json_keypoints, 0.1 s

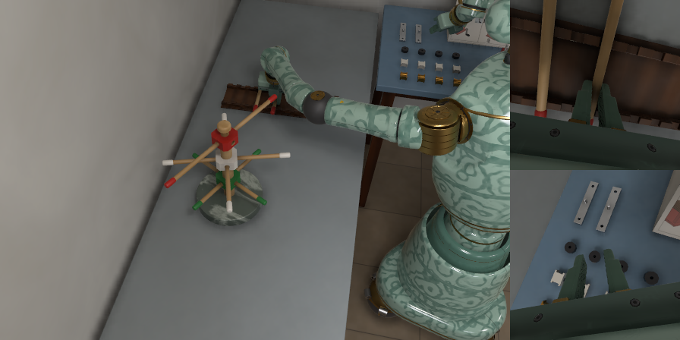R 562 -277 165, 60 -12 -79, -21 -98 -1, 25. L 691 321 26, 12 -12 -99, -69 -72 0, 11. Base. Camera -379 1071 1232, 54 -33 -77, -53 -84 -1
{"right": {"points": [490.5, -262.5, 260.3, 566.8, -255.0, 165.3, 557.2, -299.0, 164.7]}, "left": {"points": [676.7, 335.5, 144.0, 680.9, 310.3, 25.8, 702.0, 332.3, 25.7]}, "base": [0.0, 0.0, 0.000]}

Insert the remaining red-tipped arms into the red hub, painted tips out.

{"right": {"points": [487.6, -266.8, 261.0, 563.6, -259.6, 165.7, 552.8, -303.2, 164.4]}, "left": {"points": [676.0, 335.4, 161.3, 683.2, 313.1, 43.2, 697.1, 327.5, 43.0]}, "base": [-0.1, 0.0, 0.000]}
